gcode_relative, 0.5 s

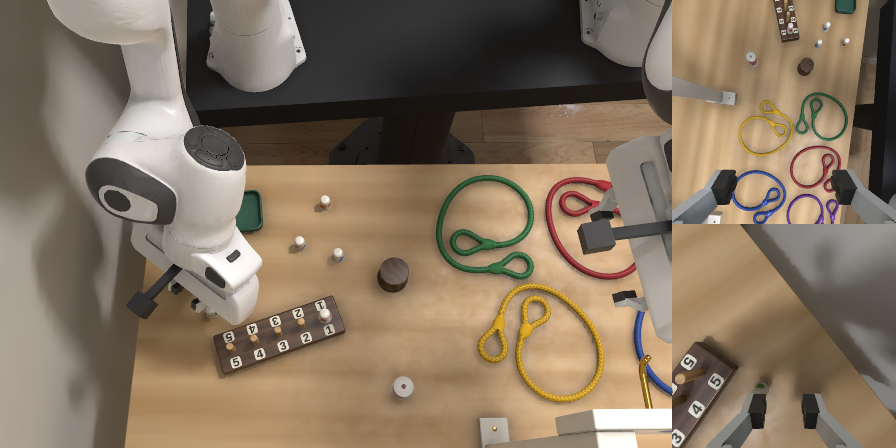R 536 -462 840, 34 -30 -89, -66 -75 0, 30. L 597 47 1078, -5 -37 -93, -100 -5 7, 80. Camera 780 -267 1688, -37 3 -93, 8 100 0

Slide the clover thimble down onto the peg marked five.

T1 G91 G1 X10.8 Y16.6 Z-38.0 A0.0 B0.1 C5.7 S29.6
T2 G91 G1 X-0.1 Y-0.1 Z0.0
